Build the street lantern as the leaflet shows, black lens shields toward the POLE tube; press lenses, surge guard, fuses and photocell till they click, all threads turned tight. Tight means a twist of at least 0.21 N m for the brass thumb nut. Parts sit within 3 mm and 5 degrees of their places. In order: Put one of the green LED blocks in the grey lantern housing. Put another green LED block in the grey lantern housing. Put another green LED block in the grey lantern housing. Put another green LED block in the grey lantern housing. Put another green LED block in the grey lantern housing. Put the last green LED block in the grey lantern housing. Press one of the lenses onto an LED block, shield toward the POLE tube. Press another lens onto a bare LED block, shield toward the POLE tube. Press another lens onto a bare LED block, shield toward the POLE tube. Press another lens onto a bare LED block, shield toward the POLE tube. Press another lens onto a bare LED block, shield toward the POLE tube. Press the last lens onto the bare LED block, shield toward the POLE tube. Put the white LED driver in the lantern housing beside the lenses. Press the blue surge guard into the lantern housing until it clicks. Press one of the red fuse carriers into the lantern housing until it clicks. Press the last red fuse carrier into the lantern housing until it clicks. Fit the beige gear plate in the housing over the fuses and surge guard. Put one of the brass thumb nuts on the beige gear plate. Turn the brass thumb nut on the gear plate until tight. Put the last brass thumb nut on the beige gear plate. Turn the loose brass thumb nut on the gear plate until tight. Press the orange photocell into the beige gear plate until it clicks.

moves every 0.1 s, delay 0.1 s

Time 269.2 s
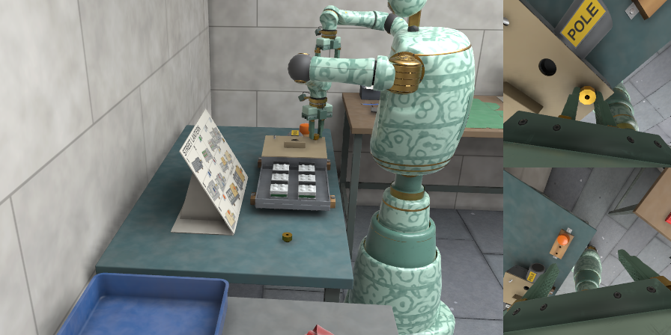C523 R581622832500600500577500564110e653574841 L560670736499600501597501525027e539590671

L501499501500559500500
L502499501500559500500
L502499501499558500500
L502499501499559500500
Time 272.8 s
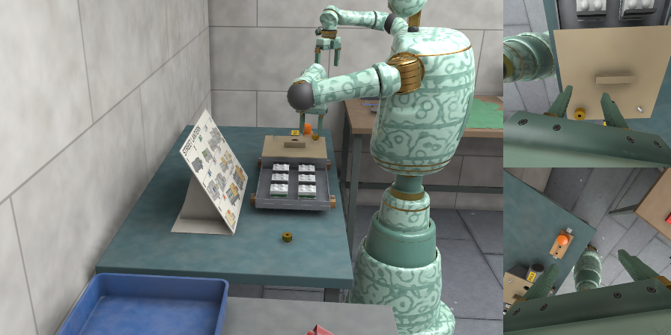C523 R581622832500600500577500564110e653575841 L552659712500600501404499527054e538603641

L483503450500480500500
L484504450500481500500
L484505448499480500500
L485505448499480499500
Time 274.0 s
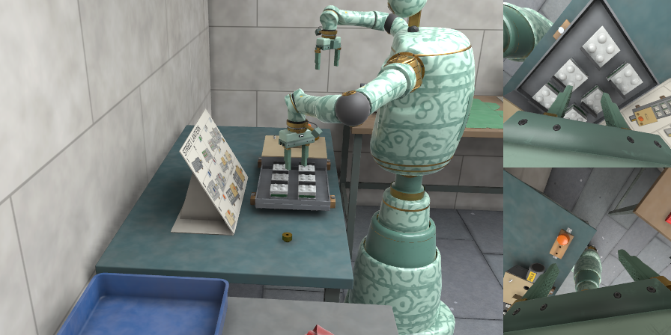C523 R581622832500600500577500564110e653575841 L534667647500600501417501444054e570596586

L489509447499481500500
L490509447499480500500
L491510448499480500500
L491510448500480500500
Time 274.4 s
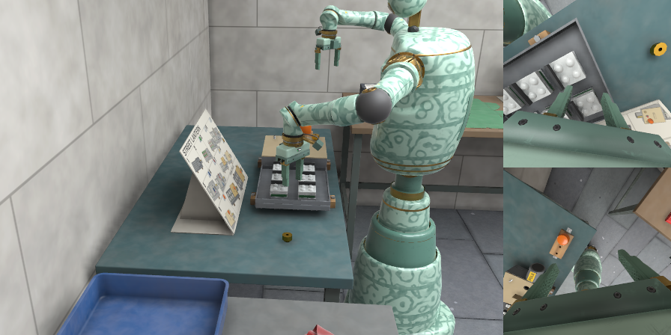C523 R581622832500600500577500564110e653575841 L530671625501600500436501423054e581592579

L492511448500480500500
L492511449500481500500
L493512450499480500500
L494512452499480501500
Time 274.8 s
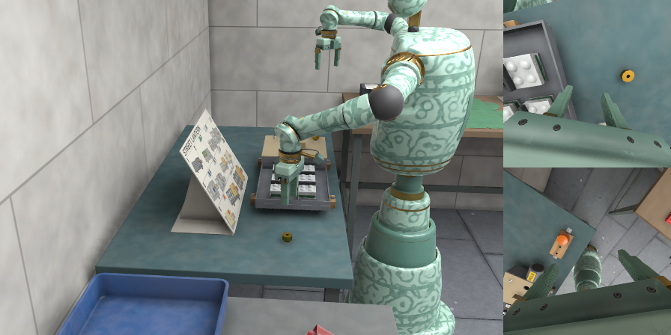C523 R581622832500600500577500564110e653575841 L527676603501600501461501408054e586589577

L495513455499481501500
L495514459500482500500
L497514468500484500500
L498511481499488500500
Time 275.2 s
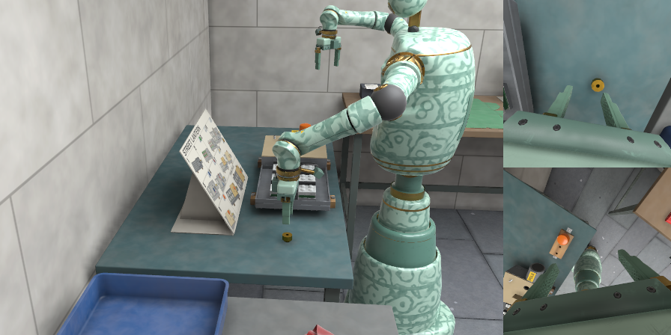C523 R581622832500600500577500564110e653575841 L525682586501600501486501401054e586590577

L499507492499493500500
hold
L500500499
hold
hold
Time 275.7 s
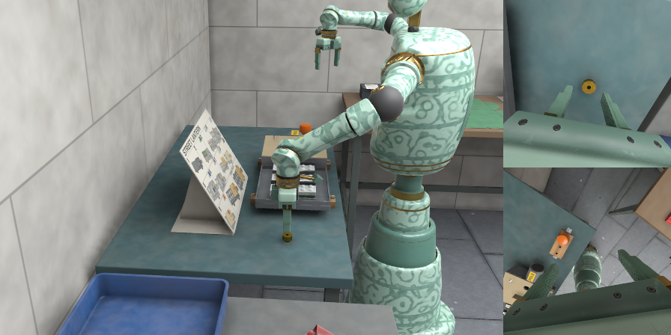C523 R581622832500600500577500564110e653574841 L525684584501600500492500400054e586590577

hold
L501508499
L501516497
L501520497
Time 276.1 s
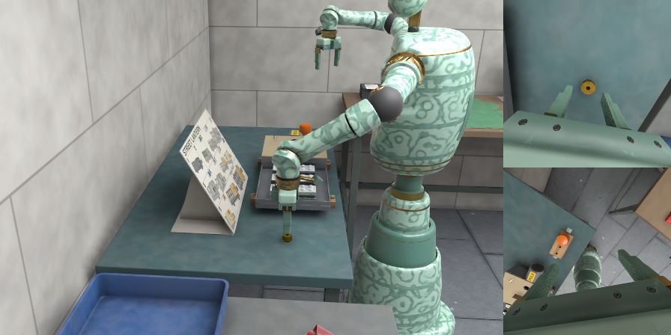C523 R581622832500600500577500564110e653574841 L525687583501600500492500400054e584591578

L501518498
L500514500
L500509500
hold
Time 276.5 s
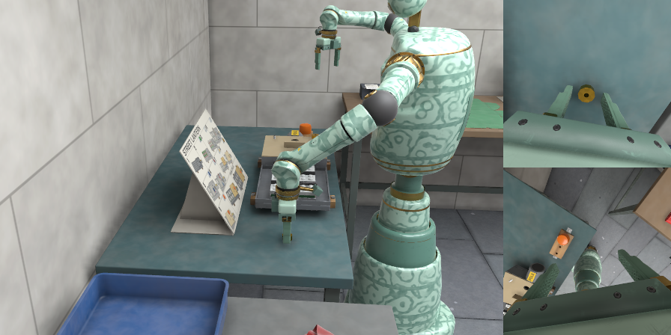C523 R581622832500600500577500564110e653575841 L525693583501600500492500400054e582594579

L501501500
hold
L500500500500500501460
L500500500500500501460
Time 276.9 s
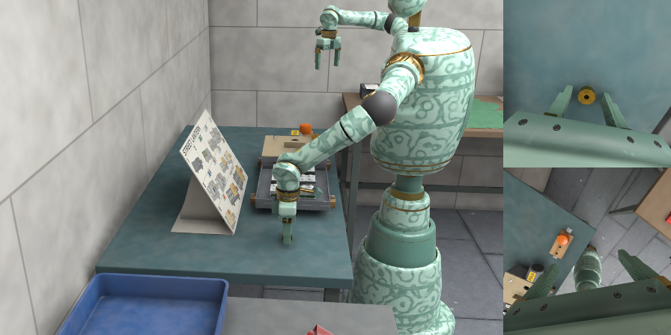C523 R581622832500600500577500564110e653574841 L525693583500600500492500400033e582594579

L500500500500500500467
L500499500
hold
hold
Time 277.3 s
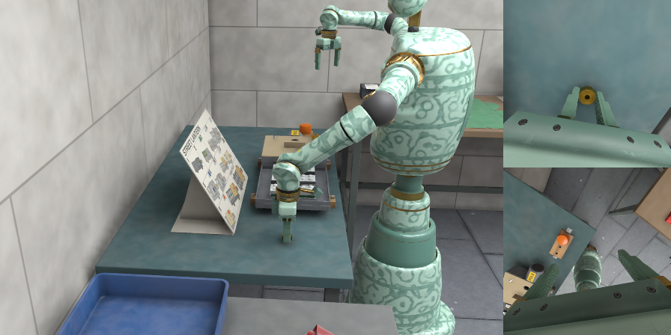C523 R581622832500600500577500564110e653575841 L525693583500600500492500400029e582594579

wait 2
L501485500
L500471501500499500500
L500467510500493500500
L500471521500486500500
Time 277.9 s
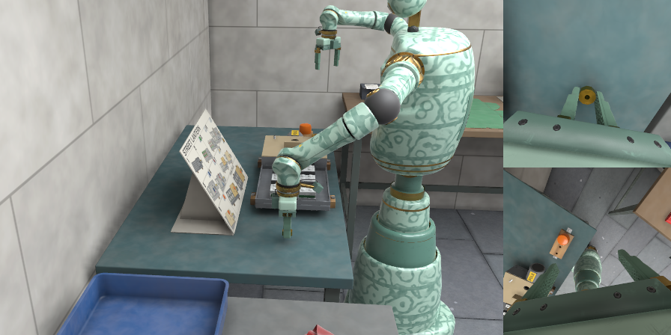C523 R581622832500600500577500564110e653574841 L525686583500600500494500400029e586590577

L499476532500482500500
L498481539500481499500
L498485545500480499500
L498487548500479500500
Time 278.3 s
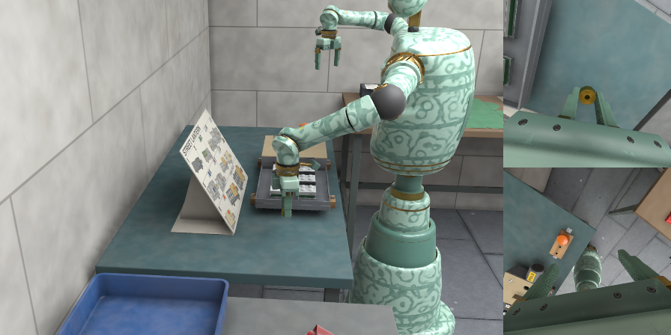C523 R581622832500600500577500564110e653574841 L524677597500600500519500402029e585589578

L499487549500479500500
L499488551501479500500
L498489550501479500500
L498489551500480500500e476508513
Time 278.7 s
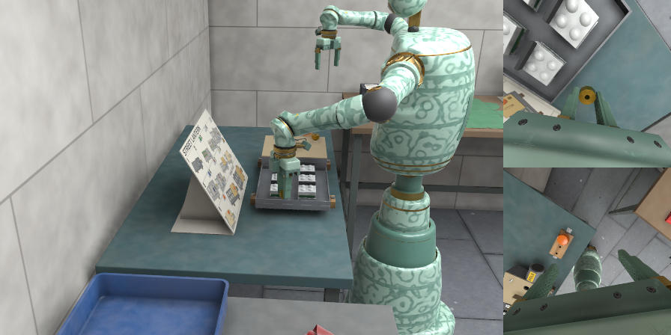C523 R581622832500600500577500564110e653574841 L523672618500600500547500412029e579593580

L498489552500480500500
L498489552500479500500
L499491553500479499500
L498491553500479500500
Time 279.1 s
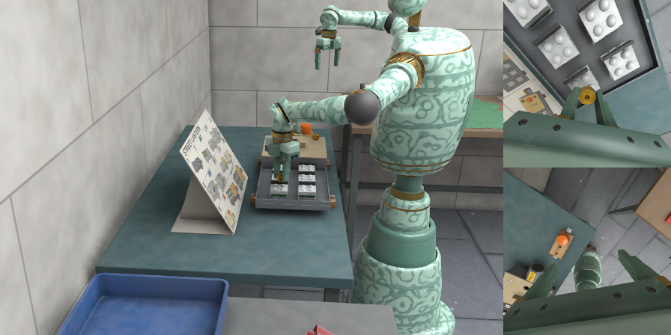C523 R581622832500600500577500564110e653574841 L522667639500600500571500429029e567596588

L498492554501479500500
L499492553501479500500
L499492553500479500500e469501535
L499492553500480500500
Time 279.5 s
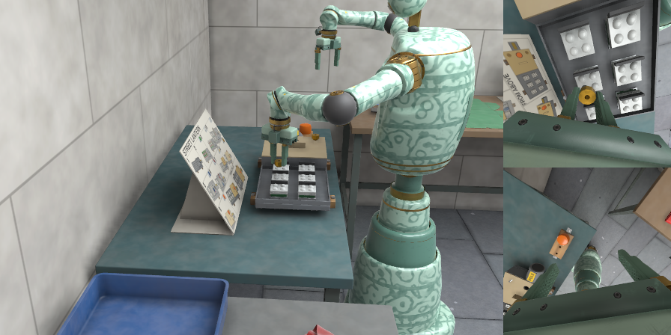C523 R581622832500600500577500564110e653574841 L521664662500600500588500453029e554599601

L498492553500480500500
L498493553500479500500
L498493553500479500500
L498494552501480500500
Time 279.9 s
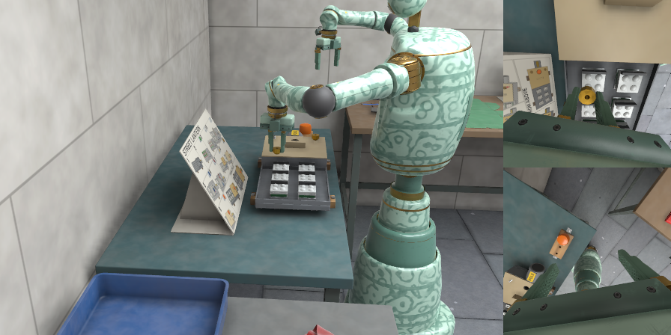C523 R581622832500600500577500564110e653575841 L520661684500600499598500481029e543598619

L499495552501480501500
L499495552500479501500
L498495551500480500500
L498496550501480500500
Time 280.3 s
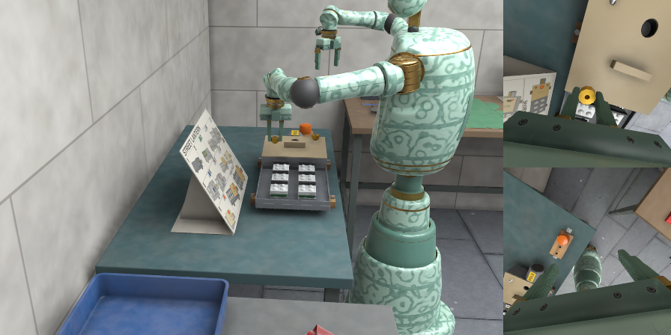C523 R581622832500600500577500564110e653575841 L519660706500600499599500510029e537596639

L498497549501480501500
L499498549500479501500
L499500547500480500500
L498502545501480500500
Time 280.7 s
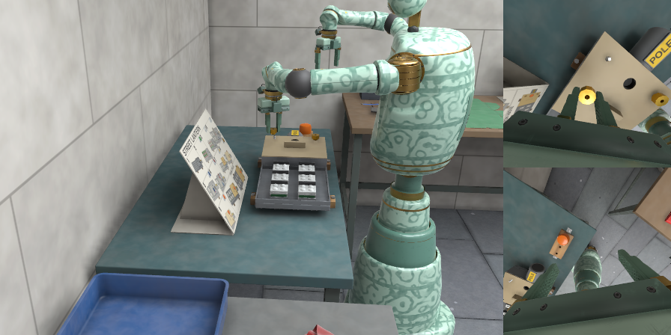C523 R581622832500600500577500564110e653575841 L518659726500600499592500538029e537595660

L498505540501480501500
L499507532501482501500
L500511520501487501500
L500513509501492500500
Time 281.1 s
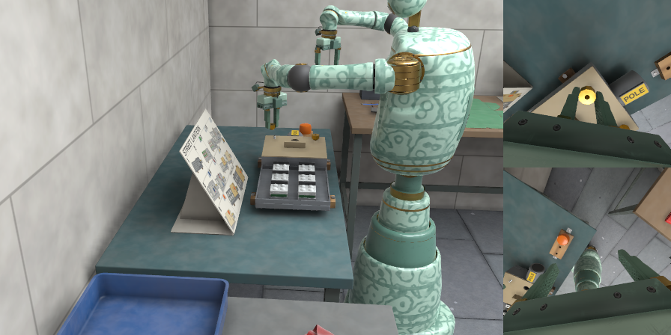C523 R581622833500600500577500564110e653575841 L517661742500600500579500561029e541596675

L499510502
hold
hold
hold
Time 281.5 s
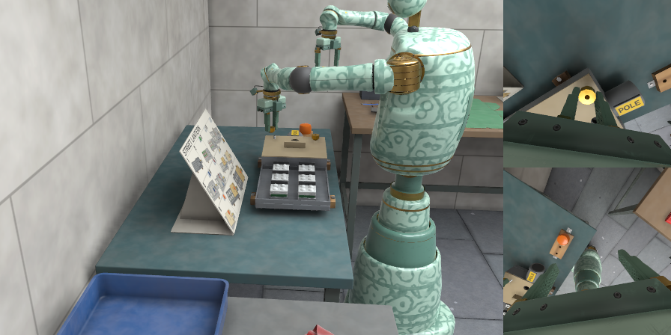C523 R581622832500600500577500564110e653575841 L517664743500600500576500565029e541598676

hold
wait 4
L503500496
L506501492
L508502489
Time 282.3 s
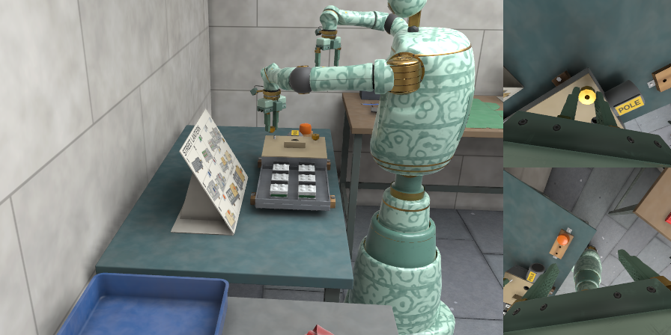C523 R581622833500600500577500564110e653575841 L518665743500600500576500565029e540598674

L508502490
L505502493
L503501496
L501501498
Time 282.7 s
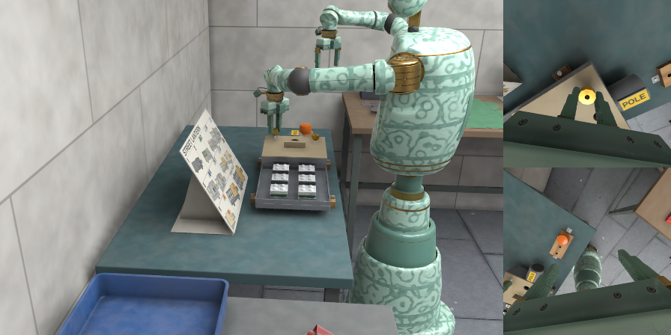C523 R581622832500600500577500564110e653575841 L520666739500600500576500565029e539598670

L501502499500500501500
L501504500
L501505500
L500506499
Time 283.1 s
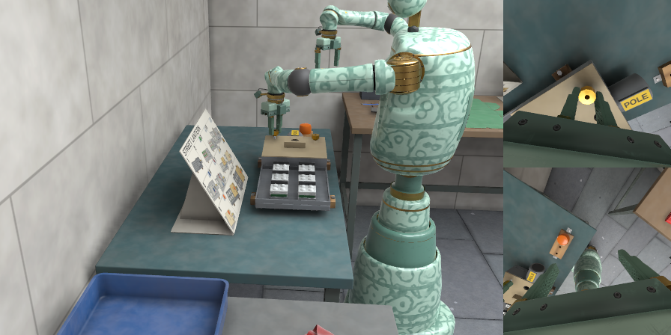C523 R581622832500600500577500564110e653575841 L520667739499600500576500565029e540599670

L500506499
hold
hold
hold
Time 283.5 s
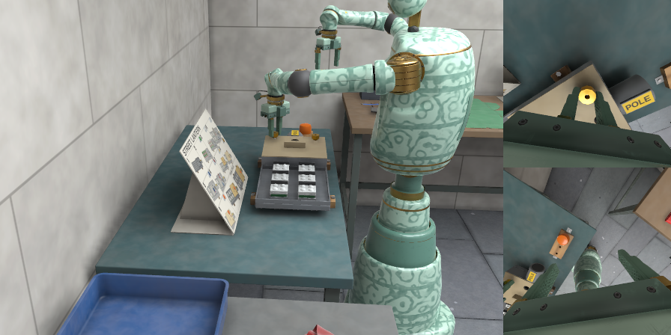C523 R581622832500600500577500564110e653575841 L520668739499600501576500565028e540600670

L501502499499522500500
L501502499499545500500
L501502500500556500500
L501502500500557500500
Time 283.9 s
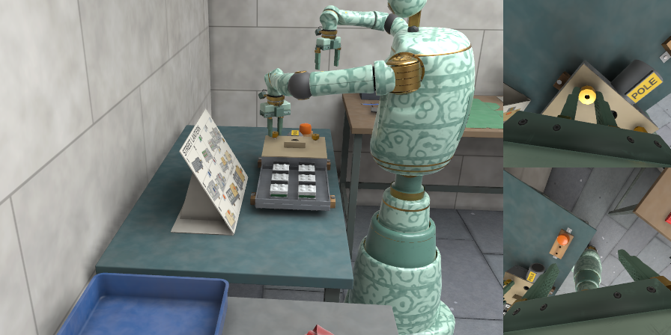C523 R581622832500600500577500564110e653575841 L520668739499600500598501520028e540602670

L501501500500558500500
L501501500500558500500e502507499
L501501500500557500500
L502501500500558500500
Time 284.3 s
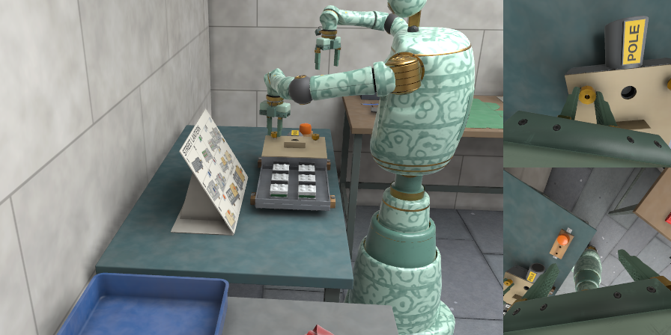C523 R581622832500600500577500564110e653574841 L520668739500600500582500443028e541605670

L502501500500558500500
L502501500500558500500
L502501500500559500500
L502501499500558500500
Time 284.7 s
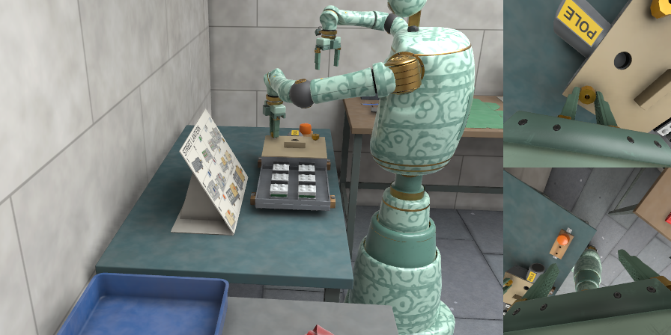C523 R581622832500600500577500564110e653574841 L520669739500600500514500401028e542609670

L502501499500558500500
L502501499500558500500
L502501499500559500500
L502501499500558500500
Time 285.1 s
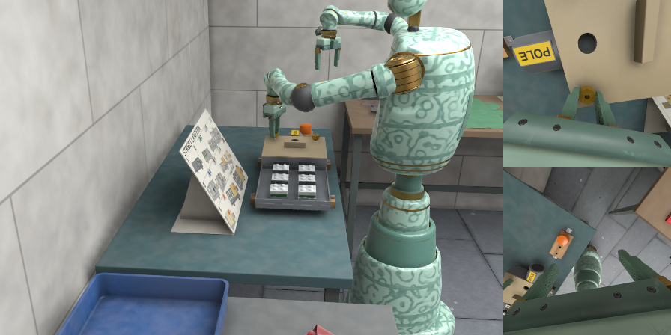C523 R581622833500600500577500564110e653574841 L520669739500600500437500422028e543612670

L502501498500558500500e501504499
L502501498500557500500
L502500498500558500500
L501500498499554500500
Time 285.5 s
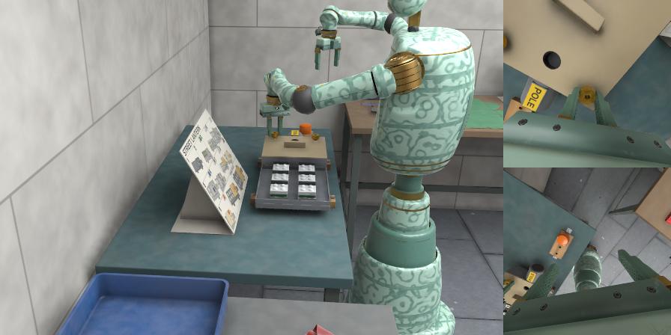C523 R581622833500600500577500564110e653574841 L520669739500600501400500493028e543614670

L501500498499535500500
L501500498500514500500
L501500498500503500500
hold
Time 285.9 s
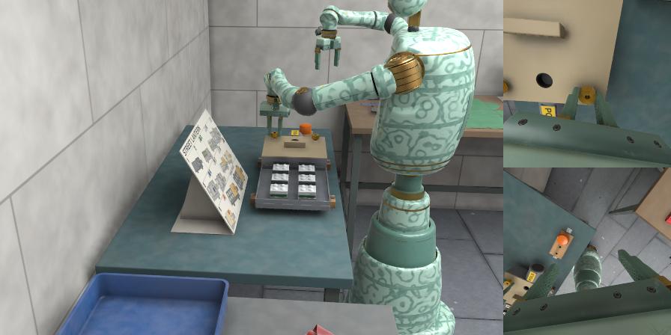C523 R581622833500600500577500564110e653574841 L520669739500600500403500524028e544615670

L501500498500501500510
hold
hold
hold
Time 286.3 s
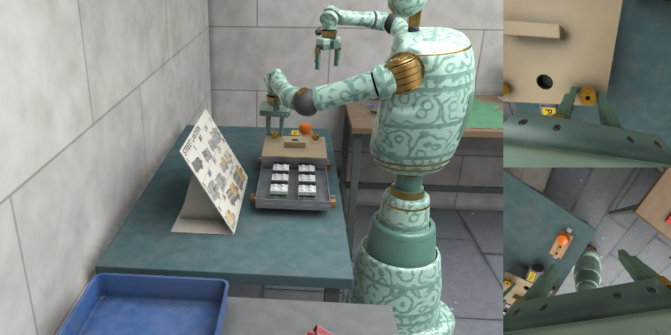C523 R581622832500600500577500564110e653574841 L520669739500600501403500524038e544615670

L500500500500496500500
L500500500500478500500
L500500500500458500500
L500499500500448500500
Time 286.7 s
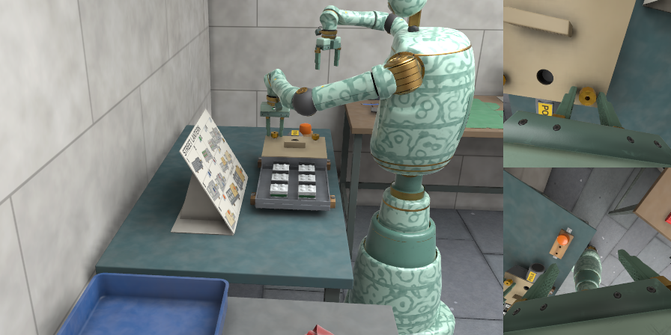C523 R581622832500600500577500564110e653574841 L520669739500600500400500494038e544615670

L500499500500446500500
L501499500500445500500
L501500500500445500500
L500500499500445500500
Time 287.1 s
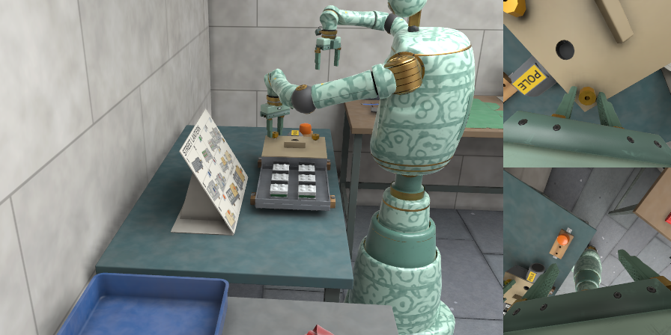C523 R581622832500600500577500564110e653574841 L520669739500600500434500425038e543612670

L500499500500446500500
L501499500500446500500
L501499500500445500500
L500500499500445500500
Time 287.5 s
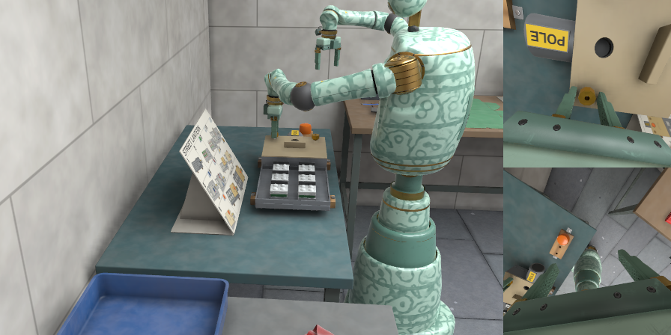C523 R581622832500600500577500564110e653574841 L520669739499600500505500400038e542610670

L500500499500445500500e497490500
L500500500500445500500
L500499500501445500500
L500499500501445499500
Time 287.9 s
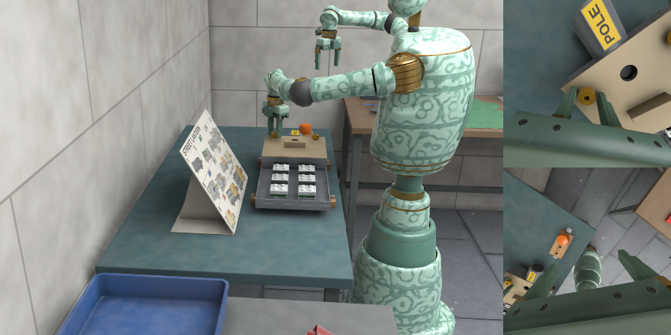C523 R581622832500600500577500564110e653574841 L520669739499600500567501426038e541607670

L500499499500445499500
L501500500500445500500
L501500500500445500500
L500499500500446500500
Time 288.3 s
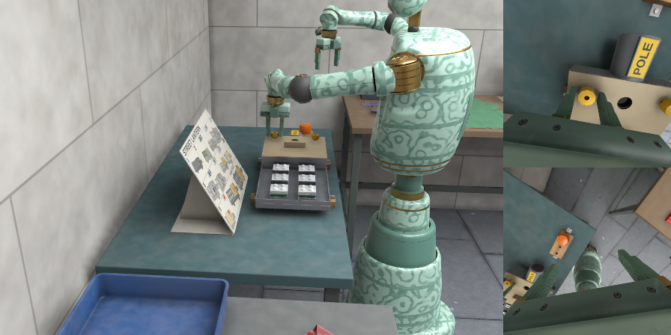C523 R581622832500600500577500564110e653574841 L520669739499600500600501505038e540603670

L500499499500445499500
L501499500500445500500e499488502
L501500500500445500500
L501499500500446500500
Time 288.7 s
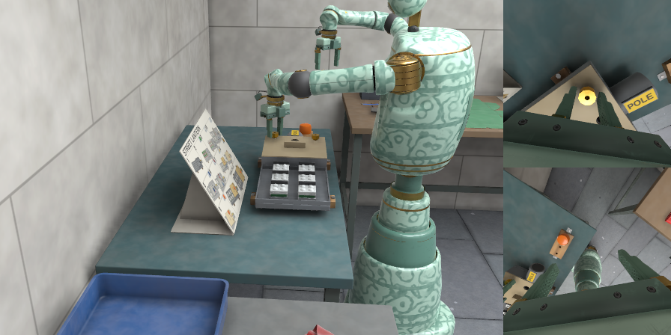C523 R581622832500600500577500564110e653574841 L520669739499600500567501574038e540599671

L500500500500445500500
L500499500500445500500
L500500500500446500500
L500499499500446500500
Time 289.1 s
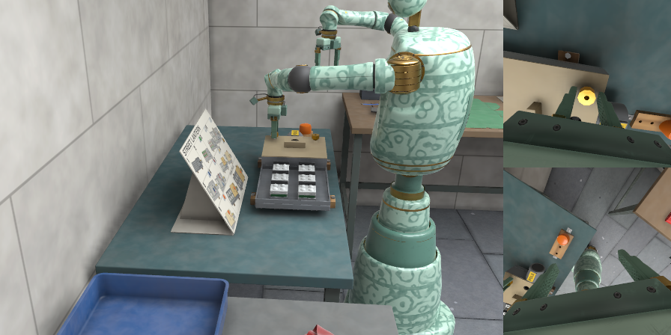C523 R581622832500600500577500564110e653574841 L520669739499600499495501600038e540596672

L501499499501448500500
L501500500501467500500
L500500500500487500500
L500500500500498500500
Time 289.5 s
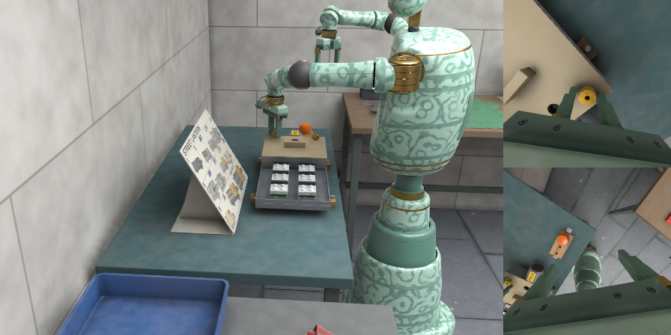C523 R581622832500600500577500564110e653574841 L520669739500600500448500586038e540593673

L500499499500500500462
hold
L501499500
hold
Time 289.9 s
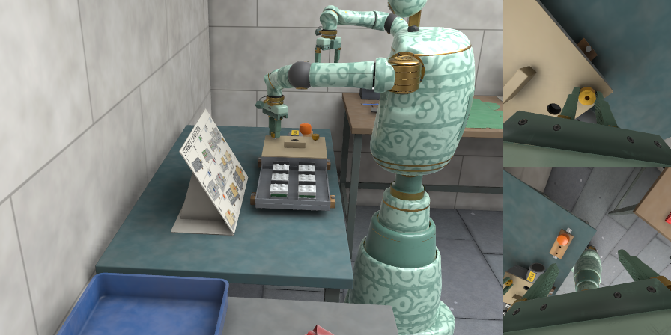C523 R581622832500600500577500564110e653574841 L520669739500600500448500586028e540593673

L501499500500504500500
L501499500500522500500e500501500
L501499500500542500500
L501499500500553500500
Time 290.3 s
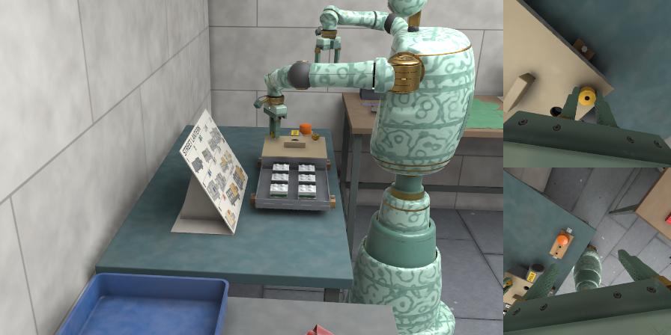C523 R581622832500600500577500564110e653574841 L520669739500600500476500597028e540594672

L501499500500554500500
L501499500500555500500
L501499500500555500500
L501499500500554500500
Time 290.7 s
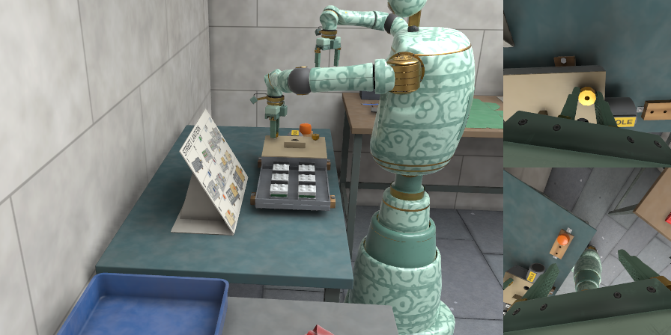C523 R581622832500600500577500564110e653574841 L520669739500600500551500586028e540599671

L501499500500555500500
L501499500500555500500
L500499500500555500500e501505500
L500499500500554500500
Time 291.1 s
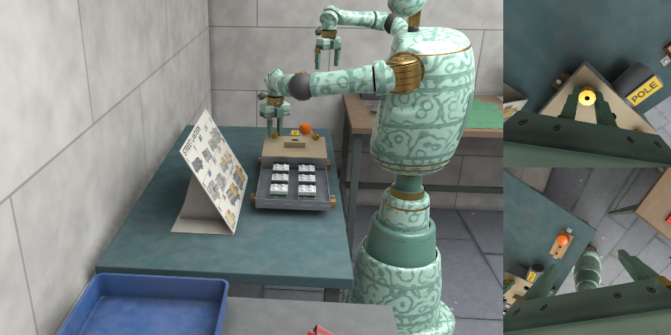C523 R581622832500600500577500564110e653574841 L520669739500600500597500525028e540602671

L500499500500555500500
L500499500500555500500
L500499501500554500500
L500499501500555500500
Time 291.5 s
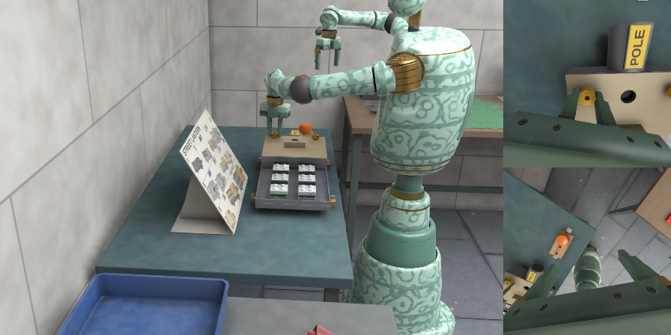C523 R581622832500600500577500564110e653574841 L520669739500600500586500449028e541606670

L500499501500554500500
L500499501500555500500
L500499500500555500500
L500499501500555500500
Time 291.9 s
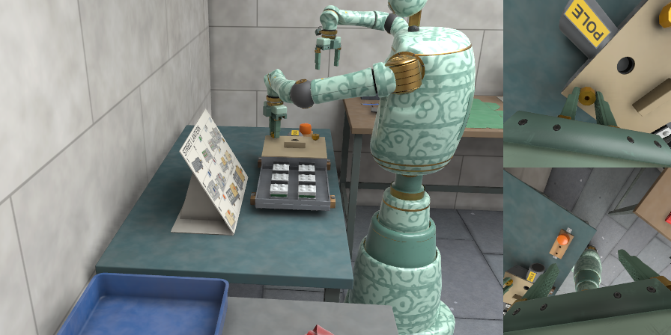C523 R581622832500600500577500564110e653574841 L520669739500600500535500406028e542608670

L500499501500555500500
L500499501501555500500
L500499501501554500500
L500499501500555501500e501503499
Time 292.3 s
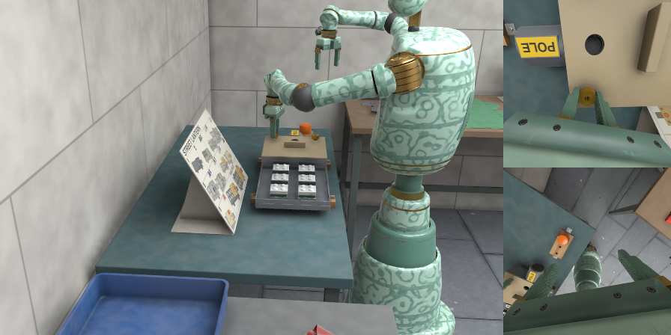C523 R581622832500600500577500564110e653574841 L520669739500600500449500414028e543612670

L500499501500555501500
L500499501501554500500
L500499501500554500500
L500499501500555500500
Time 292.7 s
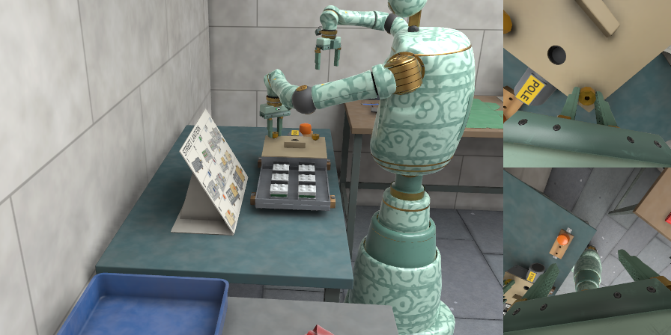C523 R581622832500600500577500564110e653574841 L520669739500600500403500475028e544614671

L500499501500551500500
L500499501501533500500
L500499501501513500500
hold
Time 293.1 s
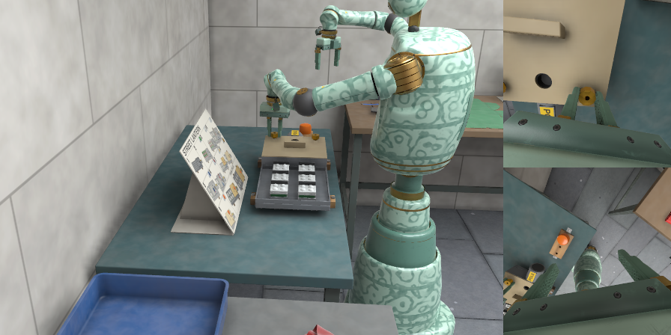C523 R581622832500600500577500564110e653574841 L520670739500600500403500523028e544616671

hold
L500499501500500500510
hold
hold
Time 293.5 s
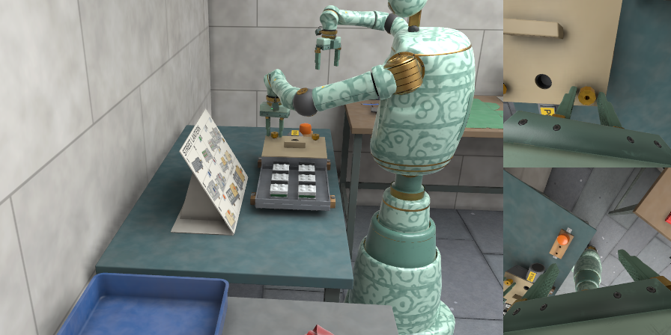C523 R581622832500600500577500564110e653574841 L520669740500600500403500524038e544615671

hold
L501500499500496500500
L501500499500478500500
L500499499500458500500
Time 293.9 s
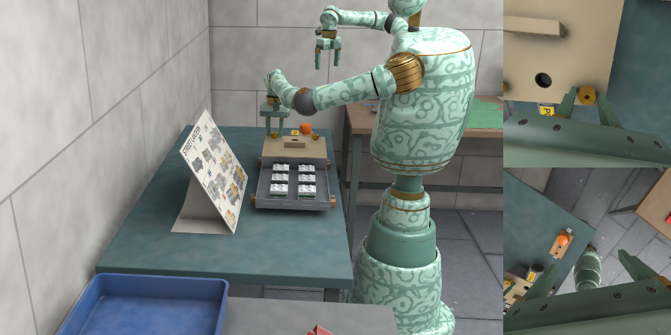C523 R581622832500600500577500564110e653574841 L520669739500600500401500512038e544615671

L500499499500447500500
L500499500500445500500
L500500500500446500500
L501500500500446500500
